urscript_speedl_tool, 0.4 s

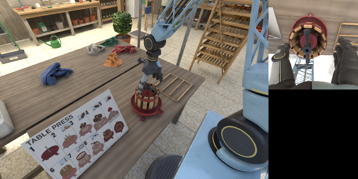R 107 528 602, 1 100 1, 69 -1 72, 152, tips 0 -92 176, 30 90 178, 0 90 179, -30 90 179. Camera 744, 1 70 72, 100 -2 0

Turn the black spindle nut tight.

speedl(in_tool([0.065, 0.114, 0.003, 0.00, 0.00, 0.00]), a=5)
rq_move(0)
set_thumb([0.000, 0.000, 0.000])
set_index([0.000, 0.000, 0.000])
set_middle([0.000, 0.000, 0.000])
set_ring([0.000, 0.000, 0.000])
